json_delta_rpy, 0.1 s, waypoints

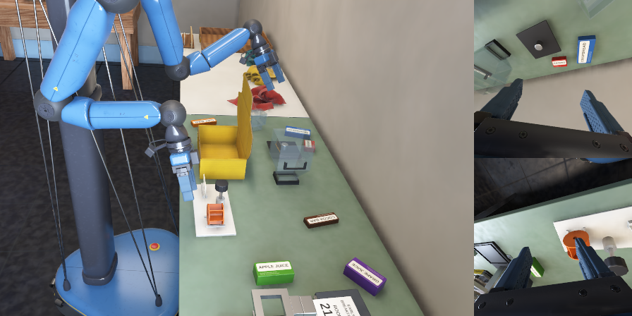R 268 -287 139, 26 -29 -92, 4 96 -28, 70. L 549 296 252, 49 -27 -83, 48 88 0, 94. Base. Camera 331 -1194 837, 5 84 -54, 100 -1 9

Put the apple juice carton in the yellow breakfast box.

{"right": {"position": {"x": -0.4, "y": -0.1, "z": -29.0}, "rotation": {"roll": 0.1, "pitch": 0.2, "yaw": 0.0}}, "left": {"position": {"x": -0.3, "y": 0.0, "z": -28.8}, "rotation": {"roll": 0.2, "pitch": 0.2, "yaw": 0.1}}, "base": {"forward": -0.3, "left": 0.4, "turn_left": 0.0}}
